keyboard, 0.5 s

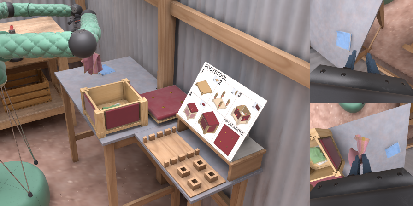R -366 809 1851, -6 99 11, -44 -13 89, 8. L -505 933 2337, 21 90 -37, -58 42 69, 30. Base. Camera 1103, 0 53 85, 100 -1 0

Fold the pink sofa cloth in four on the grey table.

R> d43 r7 s77 i1 x3
